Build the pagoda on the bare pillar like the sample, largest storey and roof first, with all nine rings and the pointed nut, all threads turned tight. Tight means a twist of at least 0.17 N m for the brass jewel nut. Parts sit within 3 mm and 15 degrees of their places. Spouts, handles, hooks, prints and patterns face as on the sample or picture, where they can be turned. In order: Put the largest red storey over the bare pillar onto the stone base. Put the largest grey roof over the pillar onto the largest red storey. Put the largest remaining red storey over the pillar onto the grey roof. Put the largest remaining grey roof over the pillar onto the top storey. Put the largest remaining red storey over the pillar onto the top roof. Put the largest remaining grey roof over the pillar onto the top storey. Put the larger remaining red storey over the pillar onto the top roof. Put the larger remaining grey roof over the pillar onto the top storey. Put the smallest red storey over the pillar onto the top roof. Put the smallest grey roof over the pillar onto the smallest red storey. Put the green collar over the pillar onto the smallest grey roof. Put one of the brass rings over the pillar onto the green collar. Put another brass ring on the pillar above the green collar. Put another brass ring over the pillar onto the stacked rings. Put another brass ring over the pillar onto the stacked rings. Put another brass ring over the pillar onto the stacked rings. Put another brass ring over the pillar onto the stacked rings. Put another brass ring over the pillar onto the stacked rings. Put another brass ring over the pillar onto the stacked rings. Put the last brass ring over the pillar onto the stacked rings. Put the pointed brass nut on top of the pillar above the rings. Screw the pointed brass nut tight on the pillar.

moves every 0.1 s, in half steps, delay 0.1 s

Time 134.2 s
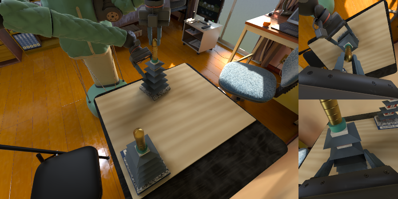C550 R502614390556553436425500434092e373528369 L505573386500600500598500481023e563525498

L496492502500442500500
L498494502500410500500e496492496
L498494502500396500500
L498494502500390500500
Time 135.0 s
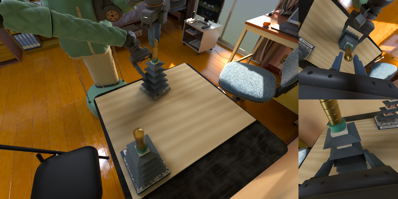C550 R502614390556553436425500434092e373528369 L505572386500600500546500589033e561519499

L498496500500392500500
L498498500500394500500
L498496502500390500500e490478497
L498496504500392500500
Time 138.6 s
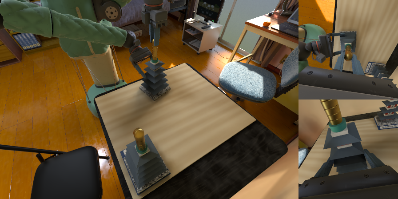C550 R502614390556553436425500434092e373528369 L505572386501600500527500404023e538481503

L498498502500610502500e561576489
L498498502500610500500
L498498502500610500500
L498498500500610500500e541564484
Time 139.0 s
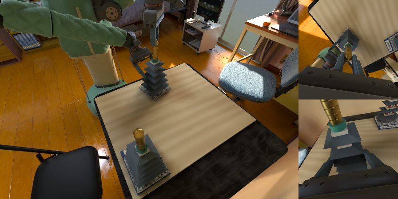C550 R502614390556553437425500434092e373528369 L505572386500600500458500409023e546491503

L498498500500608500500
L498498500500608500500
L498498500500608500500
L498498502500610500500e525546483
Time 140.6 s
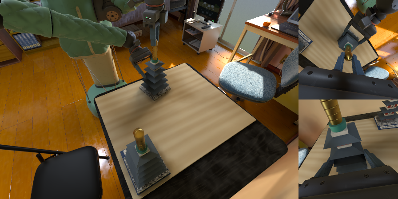C550 R502614390556553437425500434092e373528369 L506572386500600500549500587023e562521498

L496504502500608500500
L496504502500610500500e507524488
L496504502500610500500
L496504502500606500500
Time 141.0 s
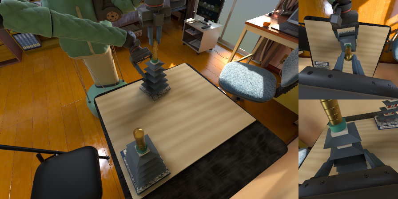C550 R502614390556553437425500434092e373528369 L505572386500600500597500526023e563525497

L496504502500592500500
L496504502500570500500e506518492
L498504502500540500500
hold
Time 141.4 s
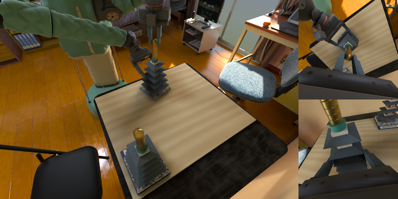C550 R502614390556553437425500434092e373528369 L505572386500600500594500467023e564527497

hold
L498504502500500500500
L498504502500498500510
L498504502500492500500
L498504502500476500500
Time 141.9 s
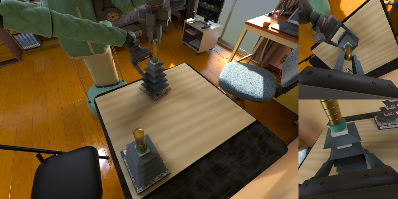C550 R502614390556553437425500434092e373528369 L505572386500600500594500465023e564528496

L498502502500440500500
L498500502500408500500
L496498502500392500500e498492500
L494492502498388500500
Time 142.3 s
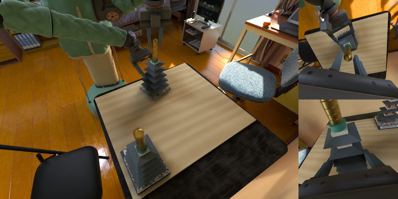C550 R502614390556553436425500434092e373528369 L506572386500600500599500513033e564526497

L496494502500388500500
L496494502500388500500e494484500
L498496502500390500500
L498496502500390500500e496488500
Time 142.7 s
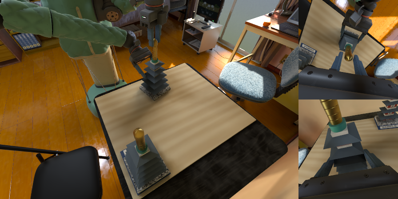C550 R502614390556553436425500434092e373528369 L505572386500600500557500582033e562523498

L498496502500390500500
L496498502500388500500
L496496502500390498500e492480498
L498496502500388498500
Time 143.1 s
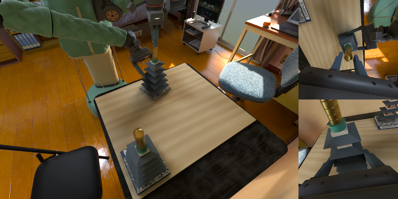C550 R502614390556553436425500434092e373528369 L505572386500600500478500598033e561518499

L498496502500388500500
L498496502498390500500e490478499
L498496502498388500500
L498496502500390500500e488474497
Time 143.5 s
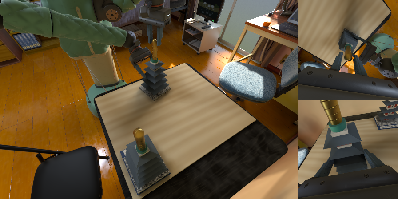C550 R502614390556553436425500434092e373528369 L505572386500600499409500541033e558511501

L496496502500390500500
L496496502500388500500
L498496502500390500500e480466497
L498496502500388500500
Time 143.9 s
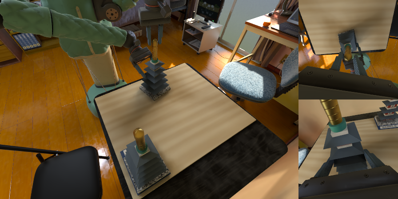C550 R502614390556553436425500434092e373528369 L505572386500600500408500461033e554504502

L498498502500388500500e474458495
L498496502500388498500
L498496502500388498500e466450492
L496496502500388500500
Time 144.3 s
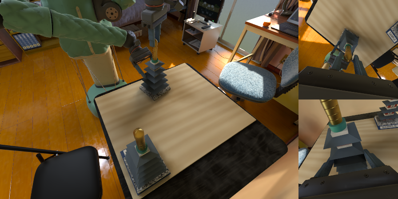C550 R502614390556553436425500434092e373528369 L505572386500600500457500410033e549495503

L498496502500390500500
L498496502500388500500e453440488
L496496502500390500500
L498496502500392500500
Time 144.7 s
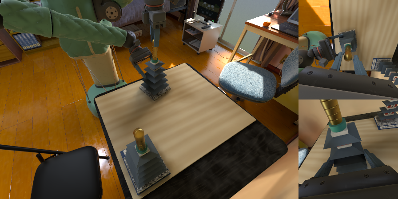C550 R502614390556553437425500434092e373528369 L505572386500600500537500407033e539482503

L498496502500408500500e449450481
L498494502500428500500
L498496502500460500500
hold
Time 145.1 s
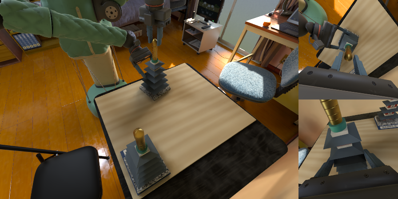C550 R502614390556553437425500434092e373528369 L505572386500600500584500446033e527470502

hold
L498498502500500500483
hold
hold
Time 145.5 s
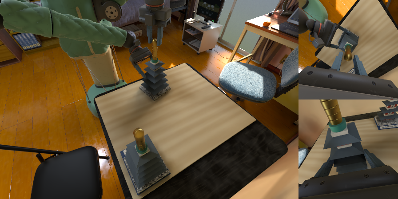C550 R502614390556553436425500434092e373528369 L505572386500600500585500448029e526469502

hold
L498496502500504500500
L498496502500528500493
L498496502500556500500e546544492
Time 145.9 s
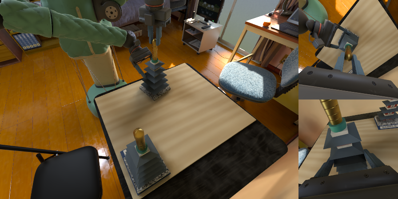C550 R502614390556553437425500434092e373528369 L505572386500600500584500445023e526469502

L498496502500580500500
L498496502500598500500
L498496502500606500500e567576489
L498496502500608500500
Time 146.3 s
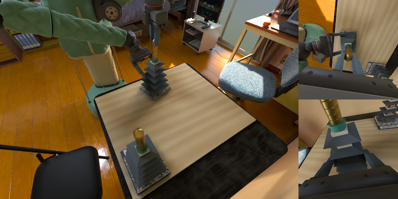C550 R502614390556553437425500434092e373528369 L505572386500600500535500406023e536479503

L498496502500606500500
L496496502500610500500
L498496502500608500500e545566484
L498496502500610500500
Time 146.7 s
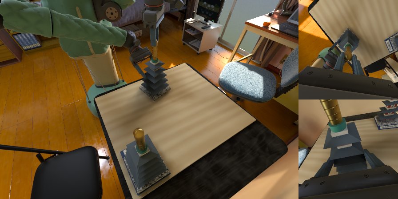C550 R502614390556553437425500434092e373528369 L505572386501600500449500414023e549496503

L498496502500610500500
L496496502500610500500
L496496502500608500500e525548483
L498496502500606500500
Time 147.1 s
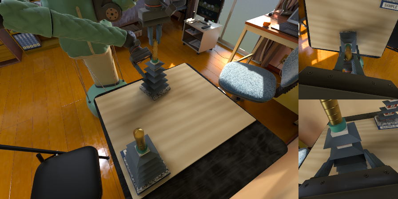C550 R502614390556553436425500434092e373528369 L505572386501600500405500469023e554503502

L498496502500606500500
L496496502500610500500e517536485
L496496502500610500500
L496498502500608500500
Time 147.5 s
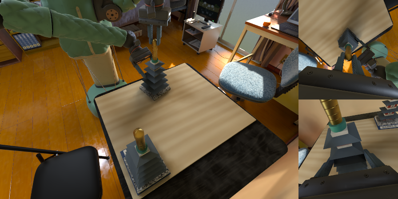C550 R502614390556553436425500434092e373528369 L505572386500600499411500546023e558512501

L496498502500606500500e511530485
L496500502500606500500
L496500502500608500500
L496502502500608500500e509526484
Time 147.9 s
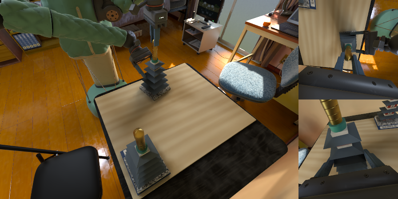C550 R502614390556553436425500434092e373528369 L505572386500600499471500596023e560518500

L496502502500608500500
L496504502500610500500
L496504502500608498500e509524488
L496504502500608500500
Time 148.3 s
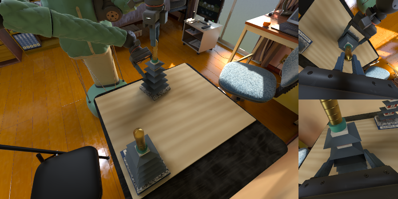C550 R502614390556553436425500434092e373528369 L505572386500600500549500587023e562522499

L496504502500608500500
L496504502500610500500e507520490
L496504502500610500500
L496504502500608500500
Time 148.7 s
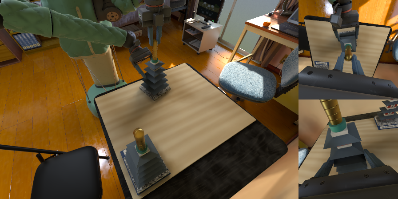C550 R502614390556553436425500434092e373528369 L505572386500600500597500526023e563525498

L496504502500590500500e505518490
L496504502500570500500
L498504502500542500500
hold
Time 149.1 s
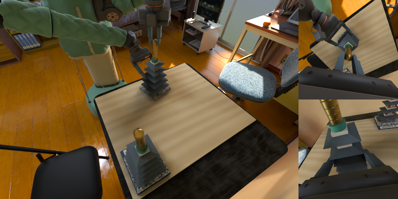C550 R502614390556553436425500434092e373528369 L505572386500600500594500466023e564528497

hold
hold
L496502502500490500510
L496502502500476500500
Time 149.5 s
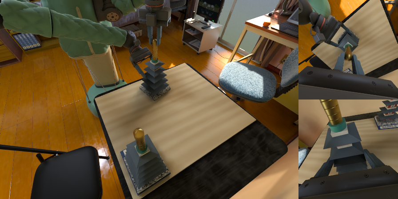C550 R502614390556553436425500434092e373528369 L505572386500600500594500466023e564528497

L496500502500440500500
L498496502500406500500e498494498
L496492502500392498500
L496492502500388498500
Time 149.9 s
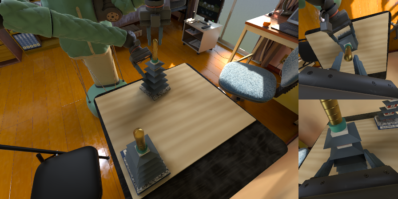C550 R502614390556553436425500434092e373528369 L505572386500600500599500514033e564527497

L496494502500390500500e496488498
L498496502498390500500
L500498502500386500500
L498496502500388500500e494486498
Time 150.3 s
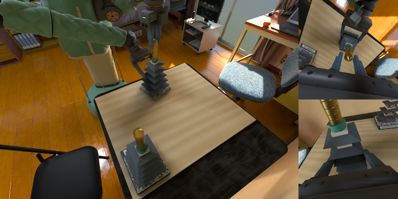C550 R502614390556553436425500434092e373528369 L505572386500600500548500588033e562522498

L496496502500388500500
L496498502500390500500
L498496502498390500500e492482500
L498496502500388500500
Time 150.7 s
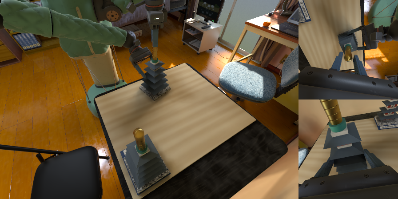C550 R502614390556553437425500434092e373528369 L505572386500600500477500597033e561519499

L498496502500390500500e492482498
L498496502500390498500
L498496502500388500500
L496496502500388500500e488474497
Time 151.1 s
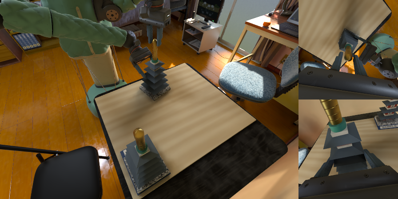C550 R502614390556553436425500434092e373528369 L505572386500600500413500550033e559514500

L498496502500390498500
L498496502500390498500
L498496502498390500500e482468499
L498496502498388500500
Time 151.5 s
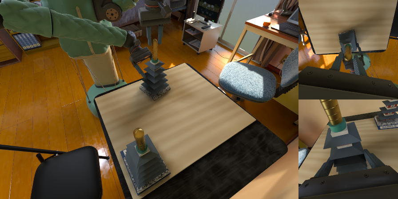C550 R502614390556553437425500434092e373528369 L505572386500600500404500471033e555506501

L498498502500388500500
L496496502500390500500e472456493
L496496502500390500500
L498496502500388500500
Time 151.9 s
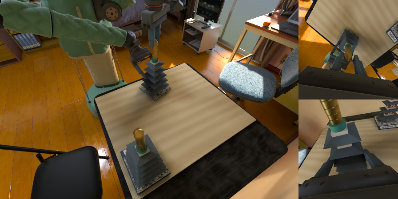C550 R502614390556553437425500434092e373528369 L505572386500600500458500409033e550497503

L498496502500390500500e460446490
L498496502500390500500
L498496502500388500500
L498496502500390498500e445440483
